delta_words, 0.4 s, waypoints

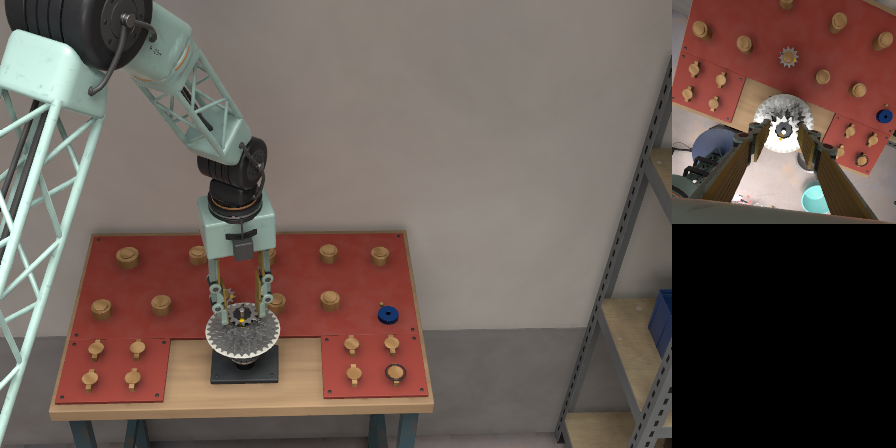R -140 1183 1136, 0 100 0, 96 0 28, 55. Base. Camera 1343, 2 65 76, 100 -3 0

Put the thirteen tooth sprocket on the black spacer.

R down 7 tipaway 0 close 9 B500500500
